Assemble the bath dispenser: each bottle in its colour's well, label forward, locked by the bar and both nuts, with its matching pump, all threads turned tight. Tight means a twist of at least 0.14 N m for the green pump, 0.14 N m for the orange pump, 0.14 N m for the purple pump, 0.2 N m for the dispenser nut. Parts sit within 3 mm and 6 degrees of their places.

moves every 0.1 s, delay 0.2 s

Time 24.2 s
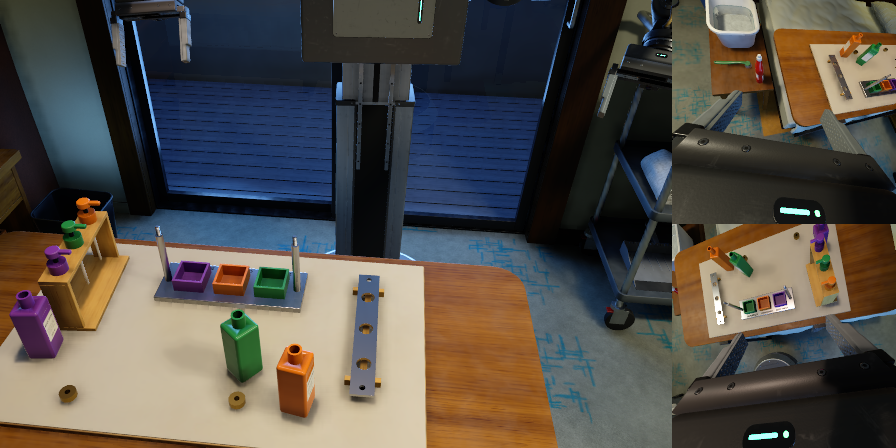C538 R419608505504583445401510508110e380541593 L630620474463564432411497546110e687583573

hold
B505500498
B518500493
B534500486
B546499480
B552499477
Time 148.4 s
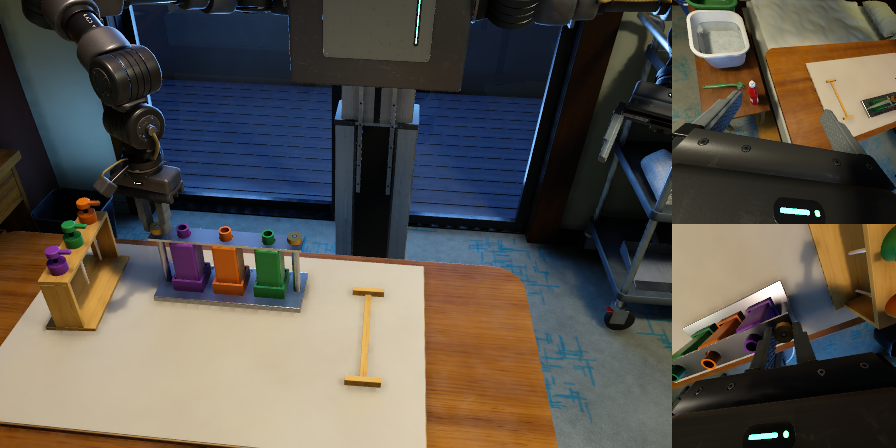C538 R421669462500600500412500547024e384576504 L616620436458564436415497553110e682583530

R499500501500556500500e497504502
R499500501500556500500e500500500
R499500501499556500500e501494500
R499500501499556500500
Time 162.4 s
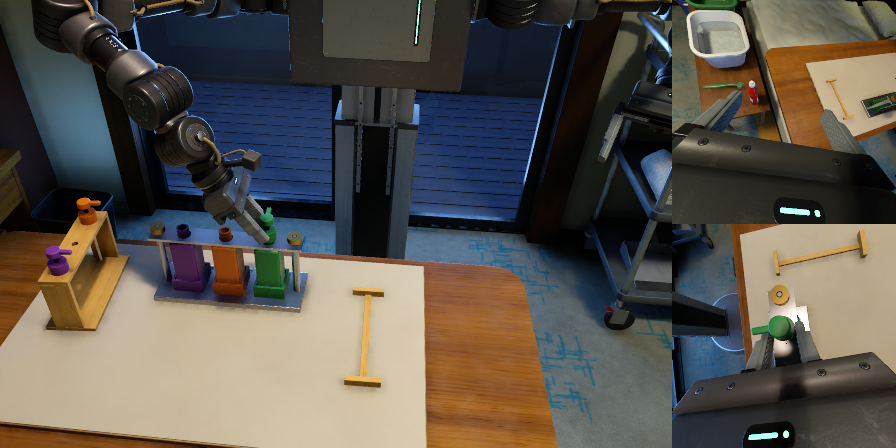C538 R471666456555584498497500400031e390582496 L616620436458564436415497553110e682583530

R500501501500508500500
R500501501500516500500
R500501501500521500500
R500501501500522500500
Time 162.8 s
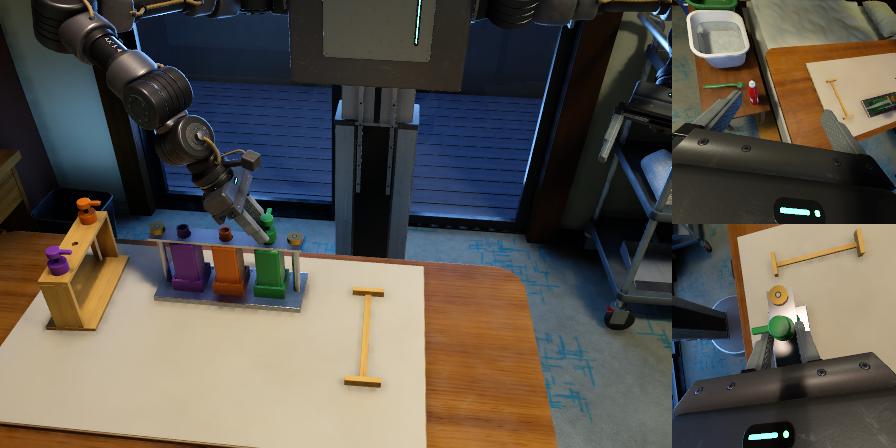C538 R471666456554584493487500401031e388583497 L616620436458564436415497553110e682583530

R500501501500522500500
R500501500500522500500e498501503
R500501500501522500500
R500501500501521500512
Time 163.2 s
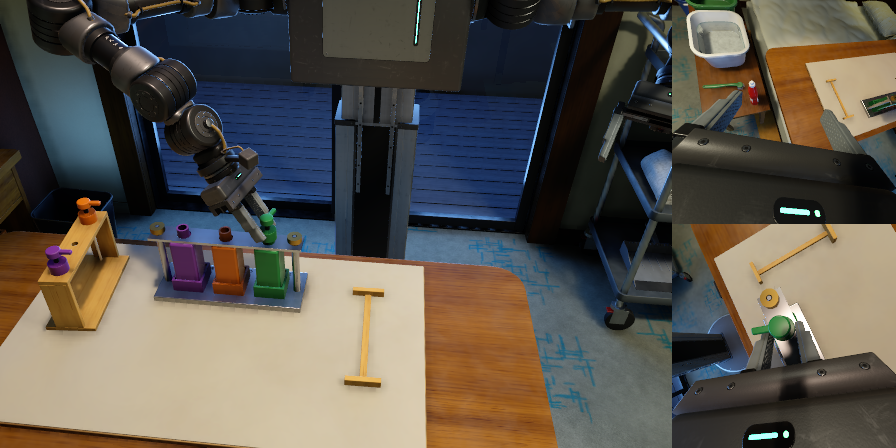C538 R471666456550584477458500409031e386585500 L616620436458564436415497553110e682583530

R500501501500514500500
hold
hold
R499499500
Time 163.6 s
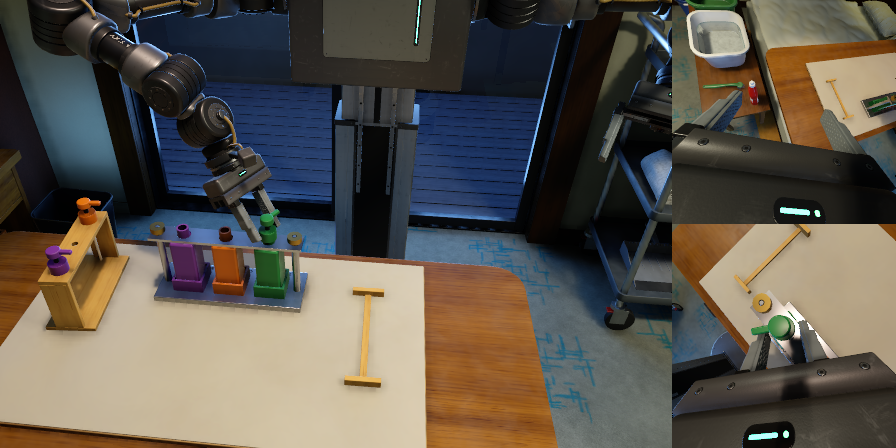C538 R471667456544584468441500419043e386585500 L616620436458564436415497553110e682583530

R497494502
R494489504500500500525
R493486506
R493487506
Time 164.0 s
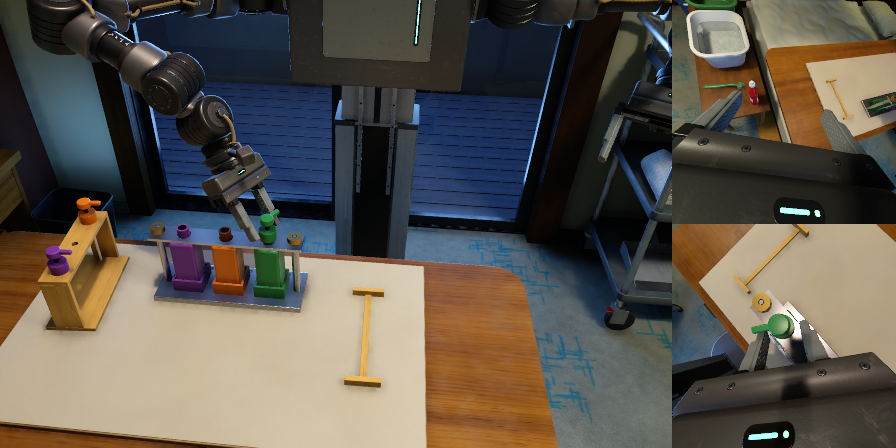C538 R470665457544584468441500419057e385584501 L616620436458564436415497553110e682583530

R495491503
R499496501501497501500
R507499495504482508500
R513500491507467515500e537475459
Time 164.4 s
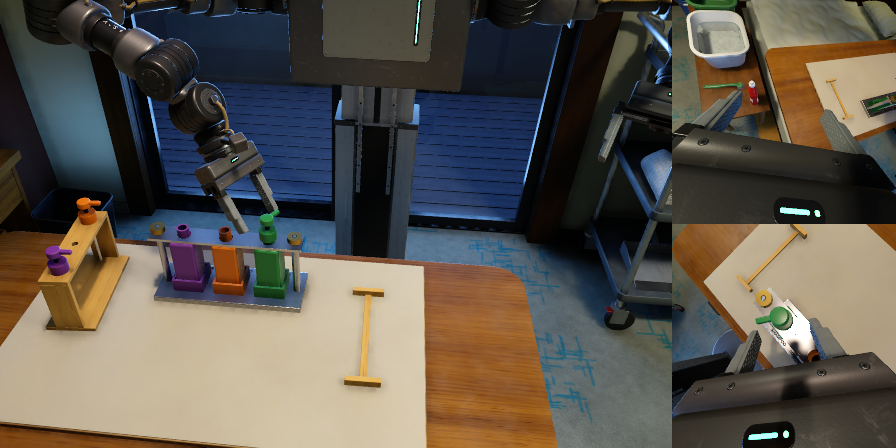C538 R468661458544584468441500419068e383582504 L616620436458564436415497553110e682583530

R511500491508458520500e550467452
R506501496506456522500e554469456
R501501500502455522500e555470463
R499501501499455522500
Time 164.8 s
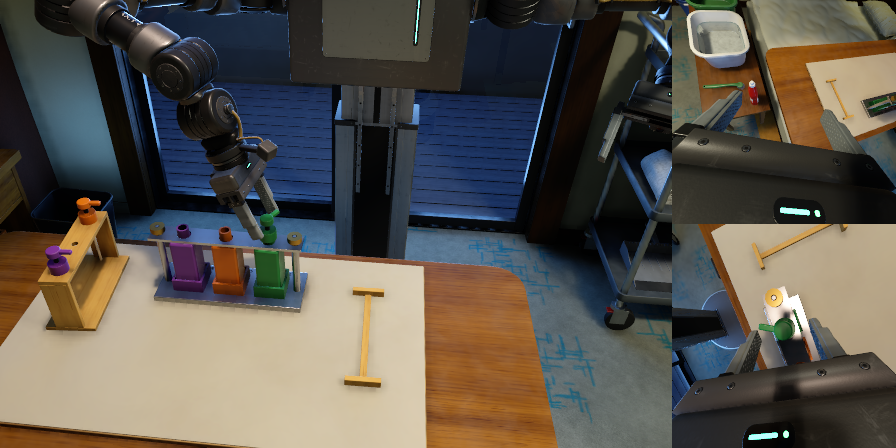C538 R472661456531595496489500401068e401571488 L617621436458564436415497553110e682583530

R498501501495455520500
R500501500493455518482
R500501500494455511500
R500500500497458505460
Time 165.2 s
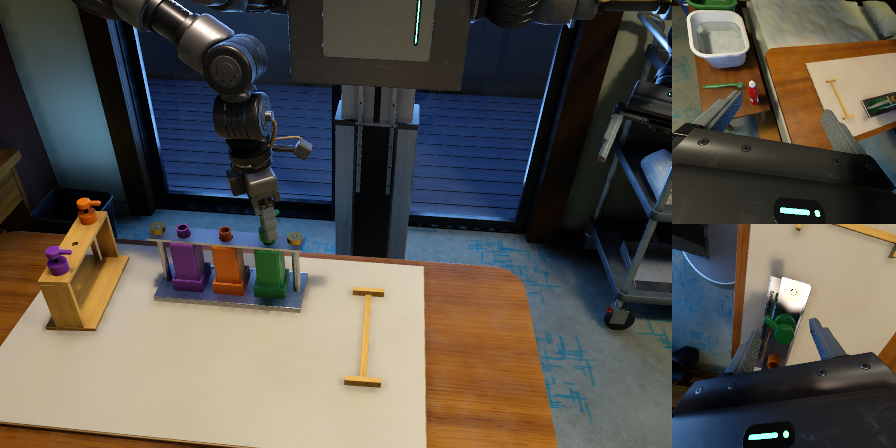C538 R471662456504600502550499413067e421561478 L616620436458564436415497553110e682583530

R499500500500473500464
hold
R499500500500498500500
hold
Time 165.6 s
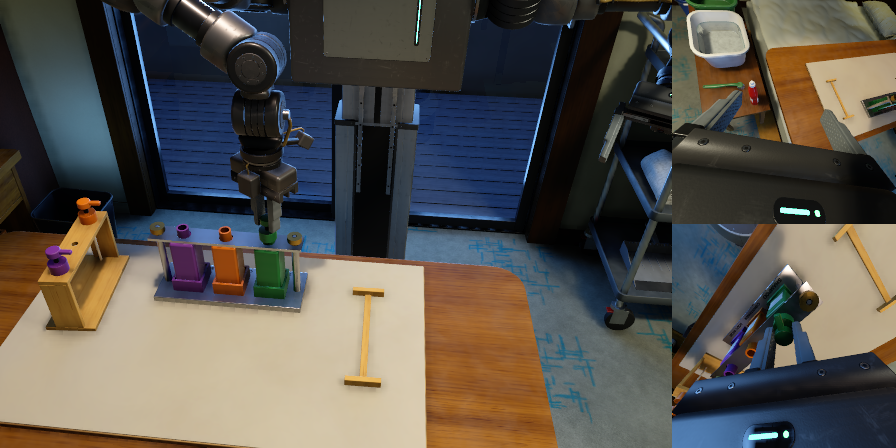C538 R471662456500600500580500439023e424559477 L616620436458564436415497553110e682583530

hold
R500500500500500500492
hold
hold
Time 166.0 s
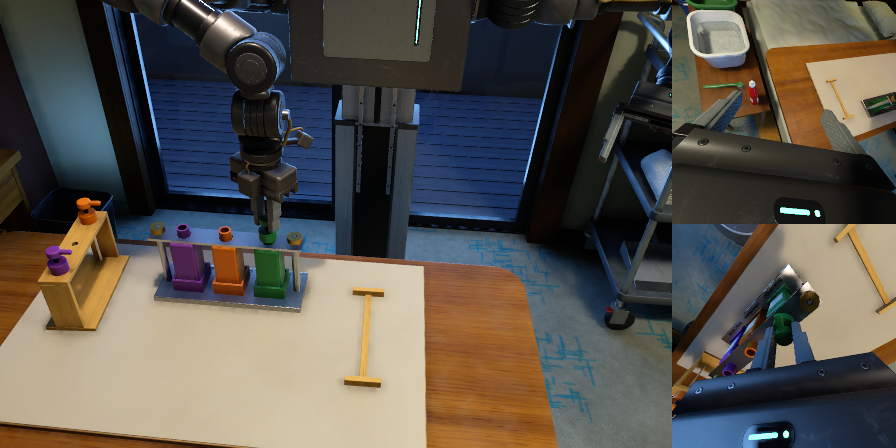C538 R472662456499600500580500440022e424559477 L617620436458564436415497553110e682583530

hold
R500501500500522500500e500501500
R500501500500544500500
R500501500500556500500
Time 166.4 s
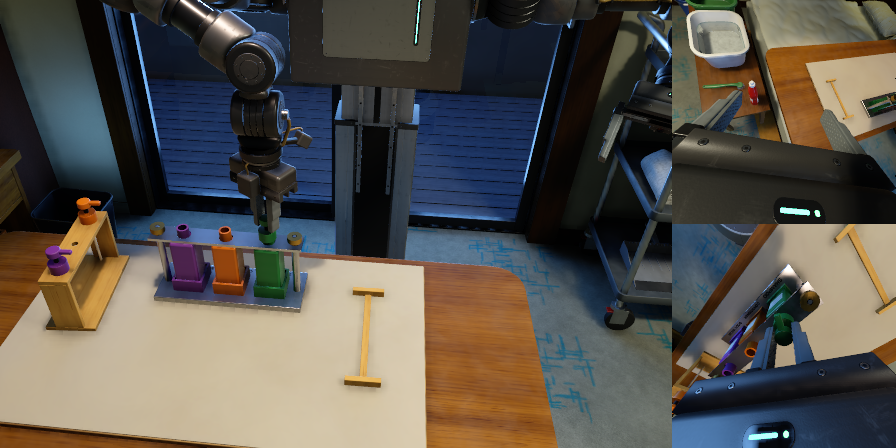C538 R471662456500600500574500433022e424559477 L616620436458564436415497553110e682583530

R499501500500557499500
R499501500500557499500
R499501500499557500500e495505500
R500501500499557500500
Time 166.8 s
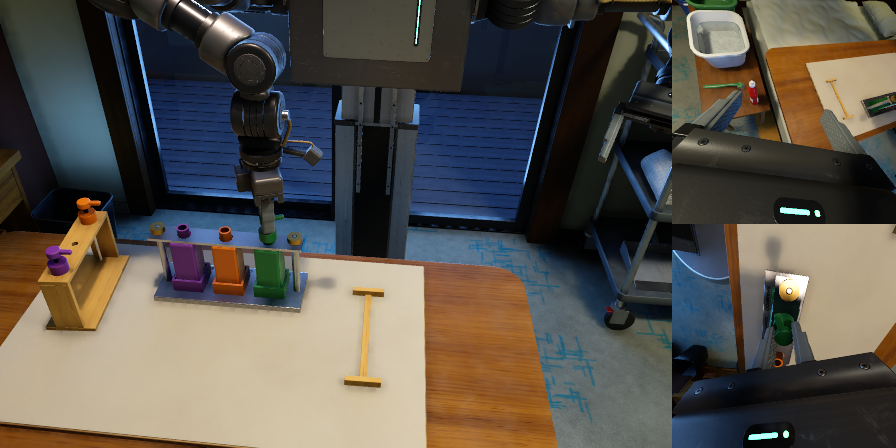C538 R471662456500600500507500400022e422563477 L616620436458564436415497553110e682584530

R500501500499557500500
R500501500499557500500
R500501499499557500500e498506499
R499501499499557500500
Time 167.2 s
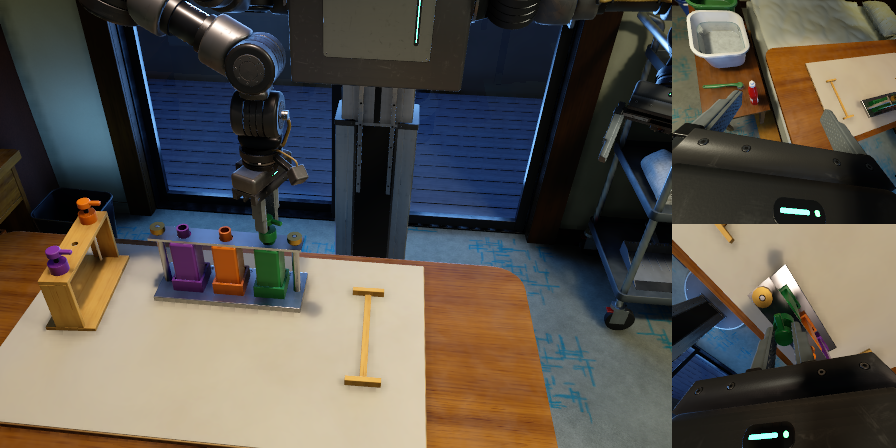C538 R471662456500600500435500424022e421565477 L616620436458564436415497553110e682583530

R499501500499557500500
R499501500500557500500
R499501500500557500500e500506499
R500501500500557500500
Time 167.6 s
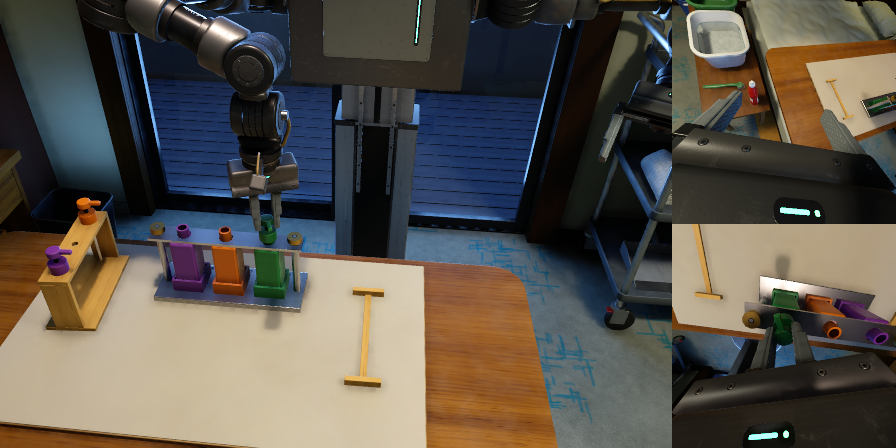C538 R471662456500600499400500492022e420568476 L616620436458564436415497553110e682583530

R500501500499555500500e503495500
R500501500500542500500
R500500500500529500500
R500500500500521500500
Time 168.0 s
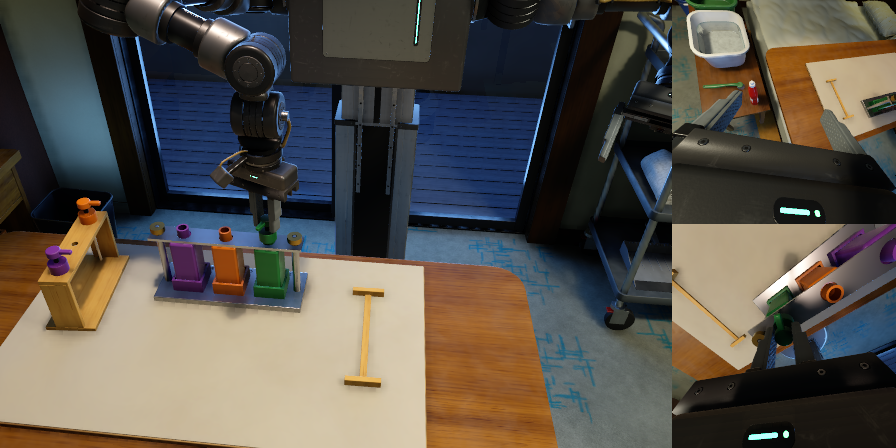C538 R471662456499600499419500559022e420568476 L616620436458564436415497553110e682584530

R500500500500519500500e499499500
R500500500500519500500
R500500500500521500500
R500501500499533500500
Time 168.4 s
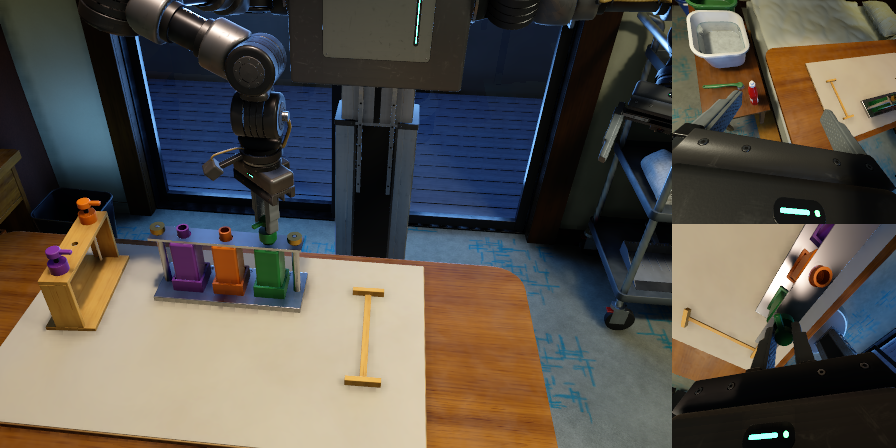C538 R471662456499600500439500579022e420568476 L616620436458564436415497553110e682583530

R500501500499547500500e499502500
R500501500499555499500e503496500
R500501500499557499500
R500501500499557500500e499501500
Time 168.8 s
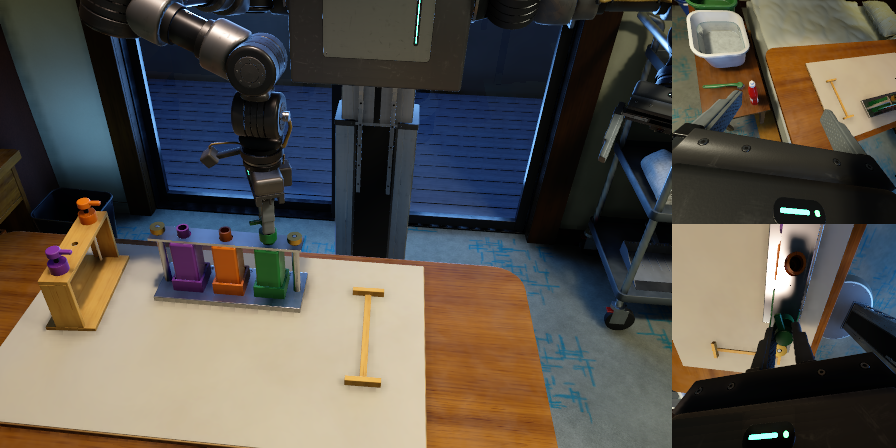C538 R471662456499600500491500600022e420568476 L616620436458564436415497553110e682583530

R499501500499557500500
R499501499499557500500e502496500
R499501499499557500500
R499501499499557500500e501498500
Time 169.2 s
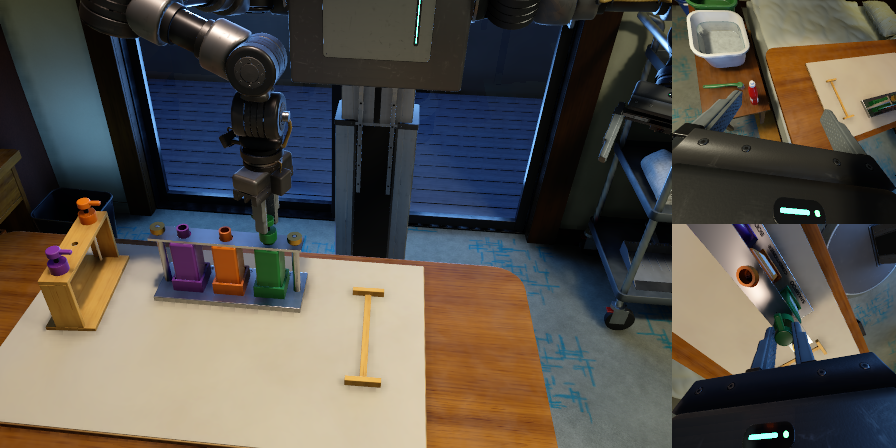C538 R471662456499600500556501583022e420569476 L616620436458564436415497553110e682583530

R500501500499553500518
R500500500500535500500
R500500500500515500500
hold
